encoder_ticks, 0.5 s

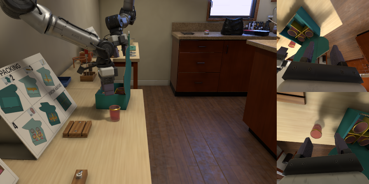R joints -7 48 -55 106 20 -60 9, 200 -271 931, 6 3 -100, -73 68 -2, 66. L joints -21 21 -69 119 -26 -83 49, 77 25 1020, 28 -6 -96, 36 93 5, 49. Torso joints 690. Base. Camera 753 -1000 1256, -45 82 -35, 87 49 1
1967,2594,1428,3258,2270,1369,2155,66,1812,2292,1260,3398,1751,1105,2610,49,690,0,0,2048

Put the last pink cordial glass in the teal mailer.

2053,2575,1397,3185,2353,1347,2026,66,1812,2292,1260,3398,1751,1105,2610,49,690,0,0,2048
